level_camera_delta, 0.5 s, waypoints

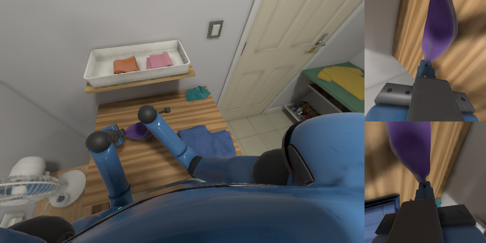R -170 582 402, -14 85 50, -53 -49 69, 5. L -323 573 302, -15 80 57, 40 58 -71, 4. Base. Camera 1505, 0 84 55, 100 0 0

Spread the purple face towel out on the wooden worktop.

R536480478506526519498 L509483518500515512498 B500500500
